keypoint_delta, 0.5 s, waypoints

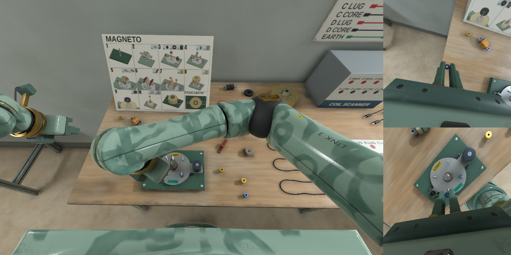R -90 441 163, 16 97 20, 82 -2 -57, 11. L -381 410 273, 0 90 43, 100 0 1, 11. Base. Head 0 55. Camera 538, 0 82 57, 100 0 0

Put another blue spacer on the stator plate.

R503517498504500496487501510 L500500501490500499511500499 B500500500
